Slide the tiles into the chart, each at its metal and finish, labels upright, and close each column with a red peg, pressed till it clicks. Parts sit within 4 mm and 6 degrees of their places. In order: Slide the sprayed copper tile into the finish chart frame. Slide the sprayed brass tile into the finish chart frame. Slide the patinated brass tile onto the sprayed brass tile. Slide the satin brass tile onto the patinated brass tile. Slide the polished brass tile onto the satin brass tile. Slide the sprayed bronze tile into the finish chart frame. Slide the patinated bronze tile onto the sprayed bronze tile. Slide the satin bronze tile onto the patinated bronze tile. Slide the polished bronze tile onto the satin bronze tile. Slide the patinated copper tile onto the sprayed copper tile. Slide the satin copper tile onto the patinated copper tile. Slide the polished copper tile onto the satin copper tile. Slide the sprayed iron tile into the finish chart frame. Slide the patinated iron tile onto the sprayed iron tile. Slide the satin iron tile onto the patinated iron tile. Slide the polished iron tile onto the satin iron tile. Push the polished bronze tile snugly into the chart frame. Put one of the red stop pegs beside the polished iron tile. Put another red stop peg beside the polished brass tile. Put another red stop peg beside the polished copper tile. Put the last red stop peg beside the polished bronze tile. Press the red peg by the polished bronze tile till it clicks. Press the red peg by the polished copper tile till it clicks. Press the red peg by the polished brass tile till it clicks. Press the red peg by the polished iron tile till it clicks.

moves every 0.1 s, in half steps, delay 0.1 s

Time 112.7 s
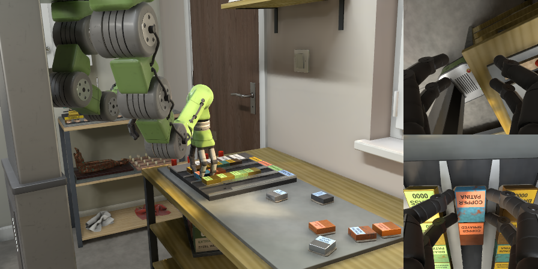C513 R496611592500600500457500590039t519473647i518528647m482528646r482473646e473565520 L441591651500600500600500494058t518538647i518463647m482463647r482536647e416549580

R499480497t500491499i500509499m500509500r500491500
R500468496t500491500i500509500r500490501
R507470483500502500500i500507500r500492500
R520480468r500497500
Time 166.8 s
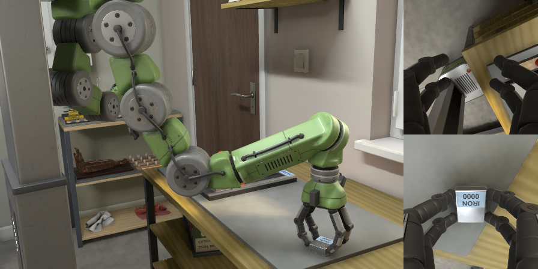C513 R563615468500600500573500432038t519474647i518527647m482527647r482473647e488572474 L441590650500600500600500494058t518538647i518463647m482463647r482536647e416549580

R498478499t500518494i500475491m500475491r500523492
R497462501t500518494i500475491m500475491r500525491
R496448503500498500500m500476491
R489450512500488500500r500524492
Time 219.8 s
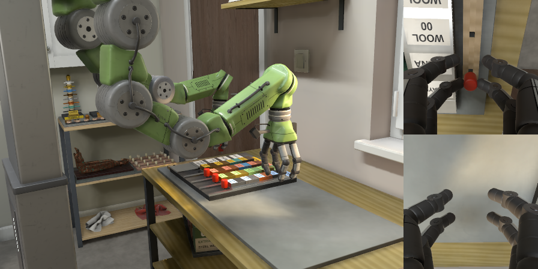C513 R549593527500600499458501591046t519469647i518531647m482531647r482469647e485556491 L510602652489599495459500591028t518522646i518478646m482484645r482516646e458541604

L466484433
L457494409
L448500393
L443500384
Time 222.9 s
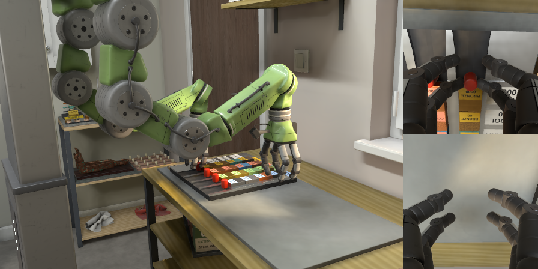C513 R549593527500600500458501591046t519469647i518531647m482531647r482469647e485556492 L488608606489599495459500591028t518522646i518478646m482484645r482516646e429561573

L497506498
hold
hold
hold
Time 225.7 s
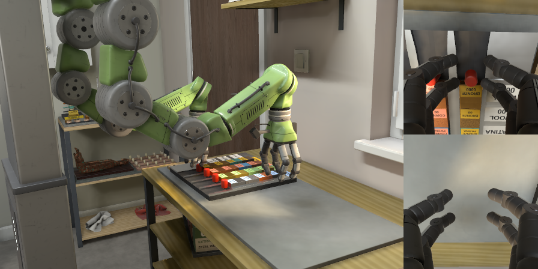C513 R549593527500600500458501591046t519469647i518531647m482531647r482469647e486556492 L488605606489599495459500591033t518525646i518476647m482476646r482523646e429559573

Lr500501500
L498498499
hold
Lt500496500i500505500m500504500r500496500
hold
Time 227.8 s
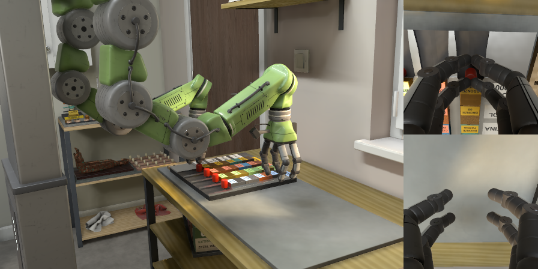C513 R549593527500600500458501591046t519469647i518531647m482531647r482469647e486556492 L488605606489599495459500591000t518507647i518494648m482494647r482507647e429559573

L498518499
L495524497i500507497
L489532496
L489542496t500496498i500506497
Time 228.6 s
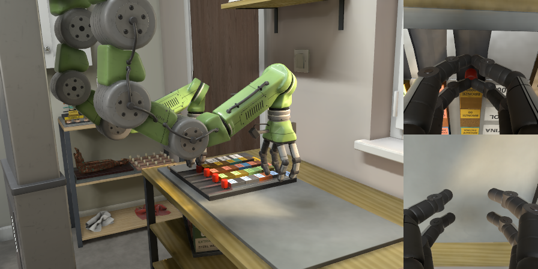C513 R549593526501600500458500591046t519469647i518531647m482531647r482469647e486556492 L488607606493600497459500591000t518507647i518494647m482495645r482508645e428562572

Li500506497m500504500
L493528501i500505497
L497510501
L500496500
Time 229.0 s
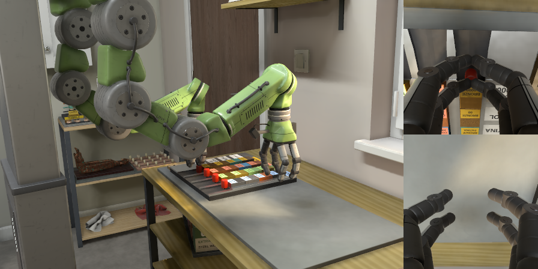C513 R549593526501600500458500591046t519469647i518531647m482531647r482469647e486556492 L488607606491600496459500591000t518507646i518494647m482495645r482507645e428561572

L504484497m500504499r500496499
L509480480i500505498
L518486451
L523494435
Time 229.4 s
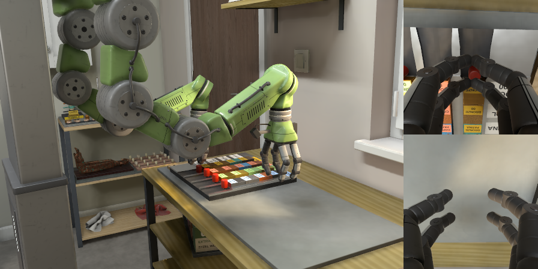C513 R550593527500600499458501591046t519469647i518531647m482531647r482469647e486556492 L490604603489599495459500591000t518507646i518494647m482495646r482507646e429559573

L527498435t500497498
L520500452
L510502474t500498499i500504498
L503504490
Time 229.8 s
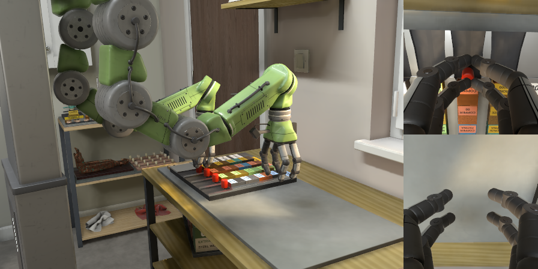C513 R550593527500600500458501591046t519469647i518531647m482531647r482469647e486556492 L495604591488599495459499591000t518507646i518494647m482495646r482507646e431560570

L499510497m500504498
L497516498
L494524499
L489534499r500496499
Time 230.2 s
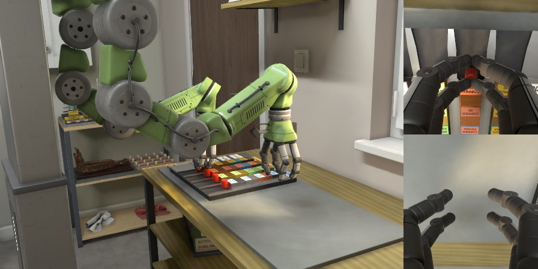C513 R549593527501600500458501591046t519469647i518531647m482531647r482469647e485556492 L496606591490599496459500591000t518507646i518494646m482495645r482507645e431561570

L486542497
L488538498m500503500r500497500
Lm500503500
hold
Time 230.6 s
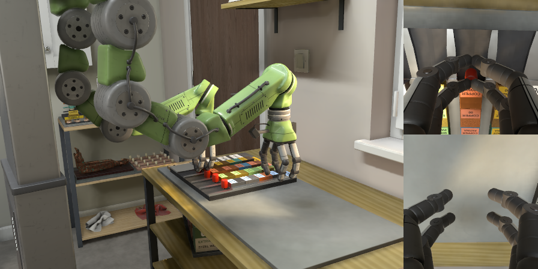C513 R549593526501600500458500591046t519469647i518531647m482531647r482469647e486556492 L495607591492600497459500591000t518507646i518494646m482495644r482507644e430563569

hold
L493518501r500497501
L497500501
L501488498
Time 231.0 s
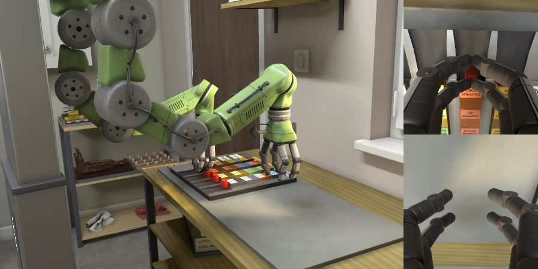C513 R549593526501600500458501591046t519469647i518531647m482531647r482469647e486556492 L495607591491600496458500591000t518507646i518494646m482495644r482507644e429563569

L505480491r500498500
L514480467m500503499
L521490443
L525496434
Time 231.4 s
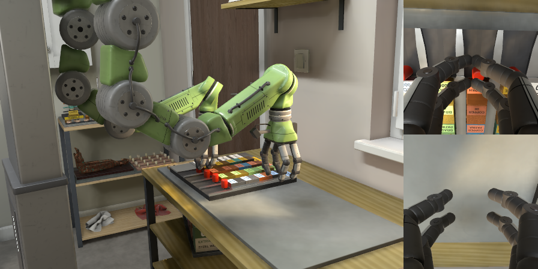C513 R549593527500600499458501591046t519469647i518531647m482531647r482469647e486556492 L498604585489599495459500591000t518507646i518494646m482494646r482507646e433560569

L524500440
L516500463
L507502483
L500508496
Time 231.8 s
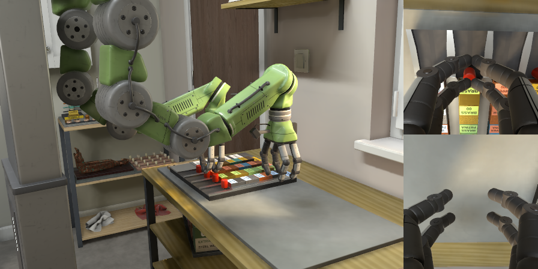C513 R550593527500600500458501591046t519469647i518531647m482531647r482469647e486556492 L502604577489599495459500591000t518507646i518494646m482494646r482507646e435560567

L496514500
L493520501
L491528500m500503499r500497499
L488538498
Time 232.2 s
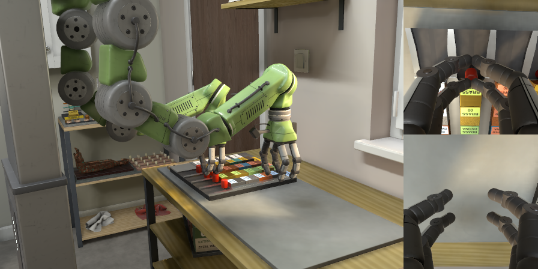C513 R549593526501600500458501591046t519469647i518531647m482531647r482469647e486556492 L502606576491599496459500591000t518507646i518494646m482494645r482508645e435562567

L485544498
L487536499
L488536500
hold
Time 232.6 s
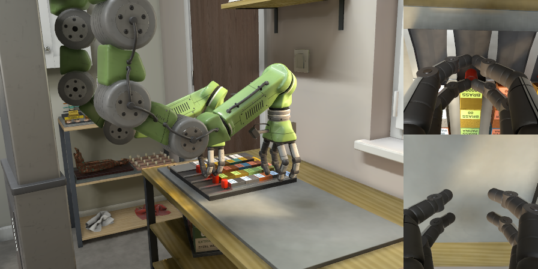C513 R549593526501600500458501591046t519469647i518531647m482531647r482469647e486556492 L502607576492600496459500591000t518507646i518494646m482495644r482507644e433564567

hold
L495518502t500498499
L499500502i500503498
L503488499
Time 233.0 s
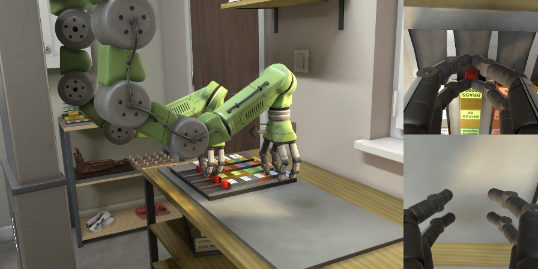C513 R549593526501600500458501591046t519469647i518531647m482531647r482469647e486556492 L502607576491599496459500591000t518507646i518494646m482495645r482507645e434563567

L505478491
L512480466
L521490443t500498499
L524496436
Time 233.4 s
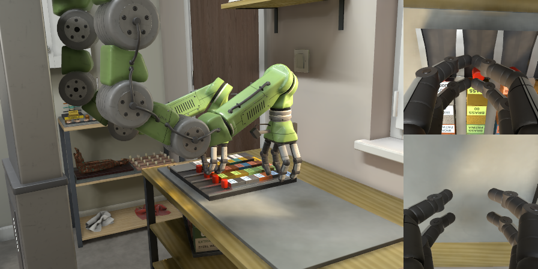C513 R550593527500600499458501591046t519469647i518531647m482531647r482469647e486556492 L504604572489599495459500591000t518507646i518494646m482494646r482508646e436561566

L525498443
L516500463
L507502483
L498508495
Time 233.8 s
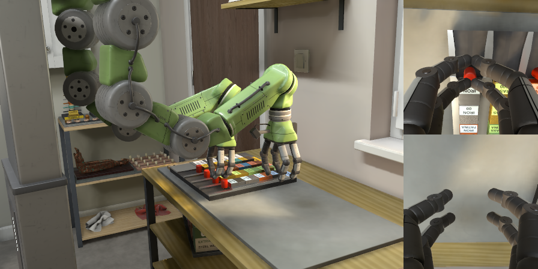C513 R550593526500600500458501591046t519469647i518531647m482531647r482469647e486556492 L509604562488599495459499591000t518507646i518494646m482494646r482508646e441561563

L497512498
L493520501
L490528501i500504499
L488538500
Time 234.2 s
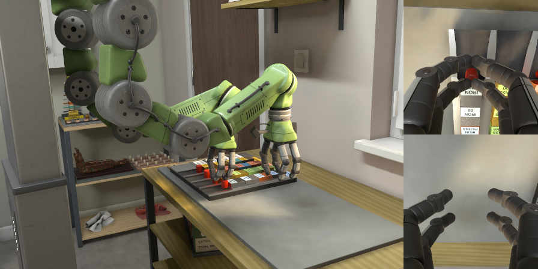C513 R549593527501600500458501591046t519469647i518531647m482531647r482469647e485556492 L509606561490599495459500591000t518507646i518494646m482494645r482508645e441562563

L488540500
L487536502
L487536502
hold
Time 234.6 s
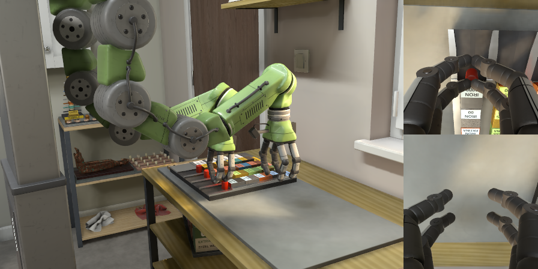C513 R549593526501600500458501591046t519469647i518531647m482531647r482469647e486556492 L509607561493600496459501591000t518507646i518494646m482494644r482507644e439564563

hold
L487524502t500504501i500497501m500497503r500503503
L487510502t500527507i500470507m500472509r500527509
L489488503t500559504i500444504m500440506r500559506
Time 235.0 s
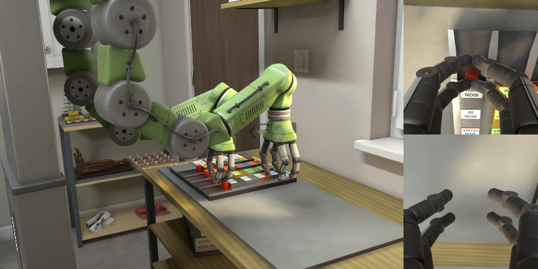C513 R549593526501600500458501591046t519469647i518531647m482531647r482469647e486556492 L509607561492600496459500591001t518510647i518493647m482494644r482507644e439564563

L486466504t500559499i500436498m500430502r500567503
L475452511499500502500r500554494
L461450521502500497500t500518494i500478494m500479494r500522493
L437454536504500493500t500507497r500506497
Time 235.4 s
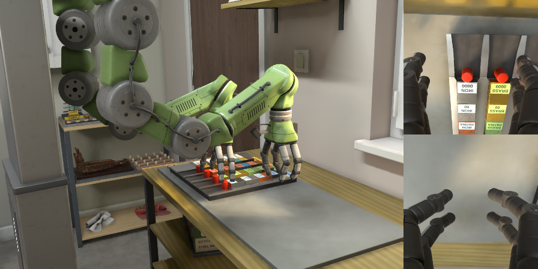C513 R550593527500600500458501591046t519469647i518531647m482531647r482469647e486556492 L505600563490599495459500591126t518572648i518428648m482427648r482573648e438560563

L420456549505500491500i500499499m500499499
L418458553505500491500t500499500
L425462548505500491500
L446472536r500499500
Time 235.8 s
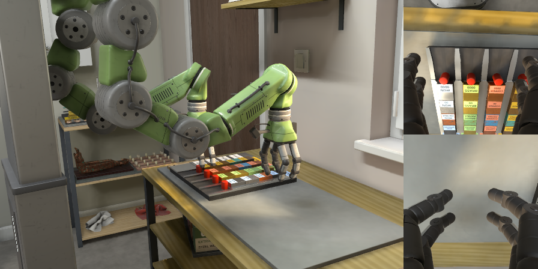C513 R549593527500600500458501591046t519469647i518531647m482531647r482469647e486556492 L488590574498600499459501591126t518575646i518426647m482425647r482575647e418554564

L465484522504500497500t500499500m500501500
L483492509t500499500i500501500
L494498503
hold
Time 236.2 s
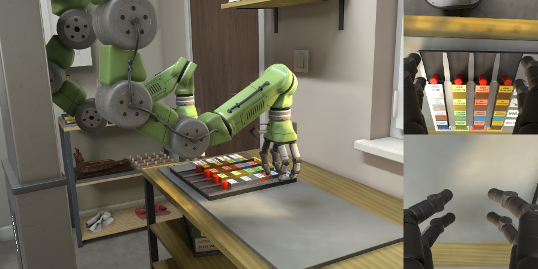C513 R550593527500600500458501591046t519469647i518531647m482531647r482469647e486556492 L484588577500600500459500591126t518574647i518426647m482426647r482574647e413553563

hold
hold
hold
hold
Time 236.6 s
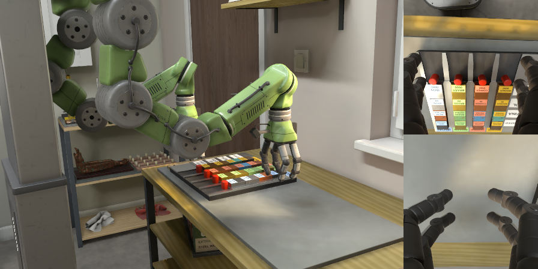C513 R549593527500600500458501591046t519469647i518531647m482531647r482469647e486556492 L484588577500600500459500591126t518574647i518427647m482426647r482574647e414553563

hold
hold
hold
hold
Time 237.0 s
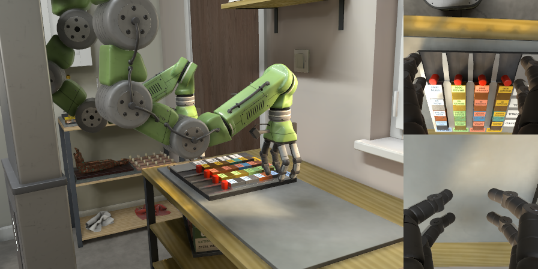C513 R549593527500600500458501591046t519469647i518531647m482531647r482469647e486556492 L484588577499600500459500591126t518574647i518427647m482426647r482574647e414553563

hold
hold
hold
hold
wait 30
done
